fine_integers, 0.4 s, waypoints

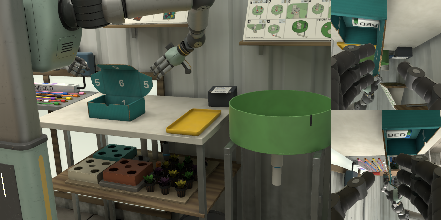R 572 -191 1021, 3 79 -62, -100 0 -5, 28, tips 0 -24 145, 23 22 147, 0 22 147, -23 23 146. L 561 202 1019, 16 -77 -61, 99 16 6, 30, tips 0 25 145, 23 -22 146, 0 -23 147, -23 -23 146. Base. Camera -1055 -1047 1371, 86 44 -28, 44 -90 -6
57222,-19068,102111,-16901,16432,7699,2812,0,-2401,14506,2303,2179,14709,0,2181,14706,-2303,2258,14647,56138,20223,101937,15351,17474,-6871,2957,0,2465,14496,2303,-2242,14640,0,-2263,14657,-2303,-2303,14628,0,0,0

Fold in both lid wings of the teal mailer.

56970,-15003,98639,-16209,16637,6985,962,0,-1444,14461,2303,1285,14652,0,1287,14649,-2303,1351,14647,56649,16221,98341,14643,17629,-6258,1071,0,1468,14351,2303,-1530,14637,0,-1553,14655,-2303,-1591,14625,22,0,1
